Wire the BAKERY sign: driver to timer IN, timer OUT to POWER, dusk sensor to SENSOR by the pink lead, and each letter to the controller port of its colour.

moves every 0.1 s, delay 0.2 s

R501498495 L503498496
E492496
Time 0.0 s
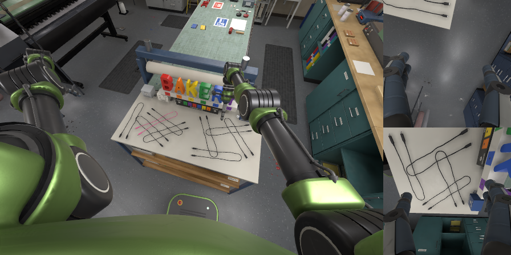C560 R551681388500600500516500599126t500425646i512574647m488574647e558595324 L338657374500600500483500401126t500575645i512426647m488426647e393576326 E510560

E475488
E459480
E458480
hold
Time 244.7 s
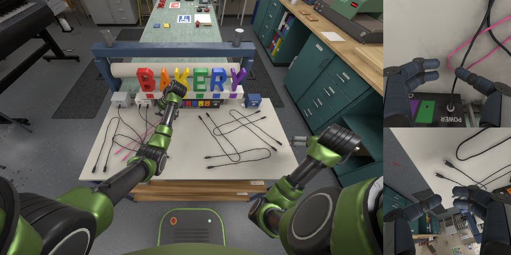C555 R623649331488587548402481509017t500483629i512517631m488516630e572657260 L467675388500600502400500502024t500521630i512480631m488480631e464636304 E500555

L498507499t500496500i500504500m500505500
L497514499t500497499i500502499m500502499
L497518498t500492496i500506497m500506497
L498517499t500498499i500502499m500502499
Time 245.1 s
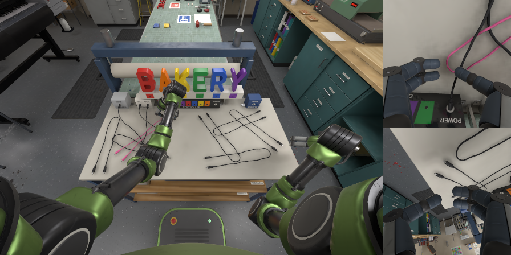C555 R623649331488587548402481509017t500483629i512517631m488516630e572657260 L467676388500600502400500502021t500519629i512482631m488482631e464636304 E500555

L499513499t500493497i500506498m500506498
L499510499t500500501i500500501m500500501
L499507499t500495498i500504499m500504499
L499505499t500504504i500498502m500498502
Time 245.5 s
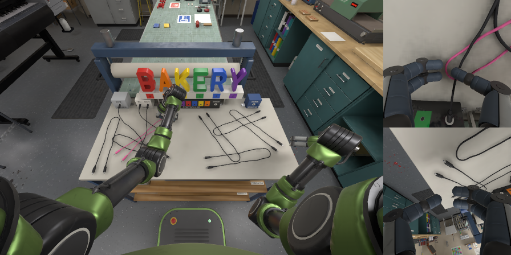C555 R623648331488587548402481509017t500483629i512517631m488516630e572657260 L467681388500600502400500502010t500514627i512486629m488486629e463637303 E500555

L499503498t500505503
Lt500507504
L499501498
Lt500499502i500504500m500504500
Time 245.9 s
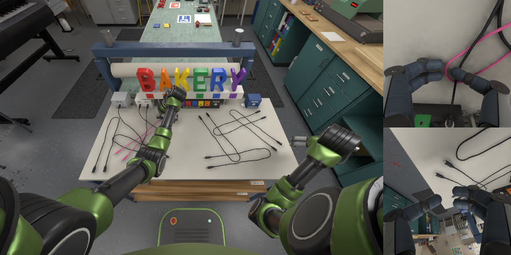C555 R623649331488587548402481509017t500483629i512517631m488516630e572657260 L467682388500600502400500502012t500515628i512486630m488485631e463637303 E500555

Lt500497501i500505500m500505500
Lt500496501i500505500m500505500
Lt500496501i500505500m500505500
Lt500496501i500505500m500505500
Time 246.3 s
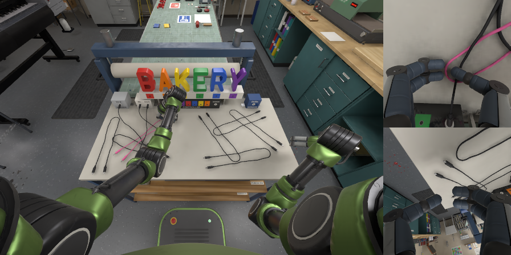C555 R623649331488587548402481509017t500483629i512517631m488516630e572657260 L466682388500600502400500502008t500514629i512488631m488488631e463637303 E500555

Lt500496501i500505500m500505500
Lt500496501i500505500m500505500
Lt500496501i500505500m500506500
Lt500496501i500505500m500506500
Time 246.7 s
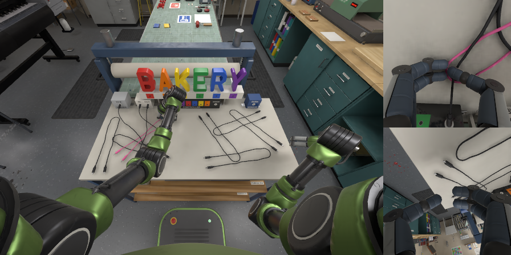C555 R623649332488587548402481509017t500483629i512517631m488516630e572657260 L466682388500600502400500502000t500508629i512494631m488493631e463637303 E500555

Lt500496500m500505499
Lt500497498i500504497m500504497
L500502499t500490493i500509494m500509494
L500501499t500485488i500513491m500513491
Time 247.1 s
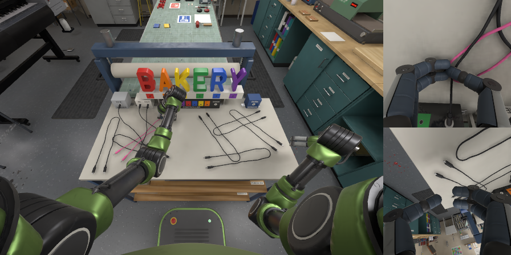C555 R623648332488587548402481509017t500483629i512517631m488516630e572657260 L466682388500600502400500502000t500506630i512496632m488496632e463637303 E500555

L500500499t500483487i500514490m500514490
Lt500484488i500513491
hold
hold
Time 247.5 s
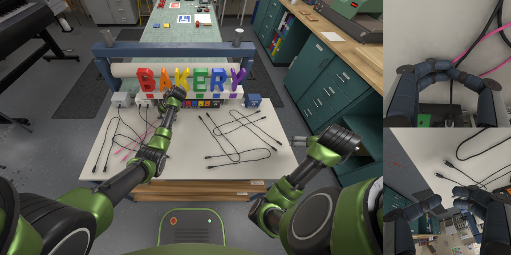C555 R623649331488587548402481509017t500483629i512517631m488516630e572657260 L466682388500600502400500502000t500506629i512497631m488498631e463637303 E500555

hold
L501496499
L502492498
L506489498
L509488497
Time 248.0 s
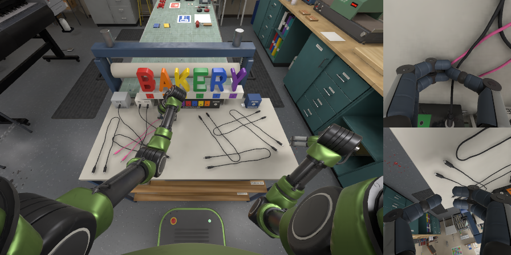C555 R623648331488587548402481509017t500483629i512517631m488516630e572657260 L467682388500600502400500502000t500506629i512497631m488498631e463637303 E500555

L512488497
L513488497
L510491498
L506494498
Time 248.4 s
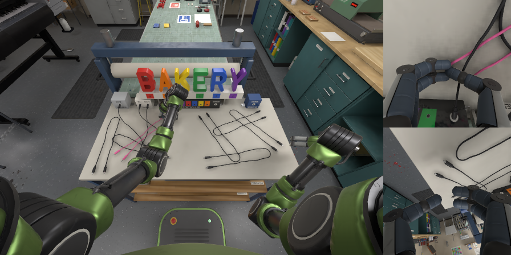C555 R623648331488587548402481509017t500483629i512517631m488516630e572657260 L469679387500600502400500502000t500506629i512497631m488498631e464637303 E500555

hold
hold
hold
L505498498499502500500
